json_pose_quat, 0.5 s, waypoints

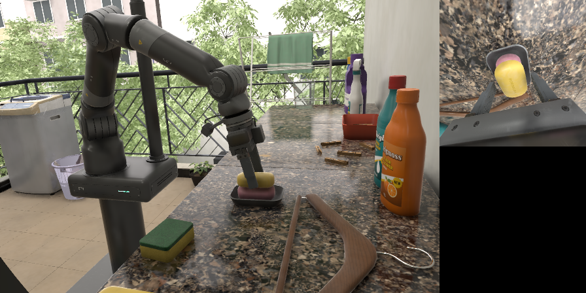R 339 643 64, -2 24 -97, -100 -5 0, 76. Camera 1060 808 352, -91 -31 -28, -30 95 -7
{"arm": {"position": [0.339, 0.643, 0.064], "rotation": [0.082, -0.720, 0.683, 0.088], "gripper": 0.076}}

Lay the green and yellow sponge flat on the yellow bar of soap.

{"arm": {"position": [0.379, 0.618, 0.119], "rotation": [0.076, -0.771, 0.625, 0.095], "gripper": 0.097}}
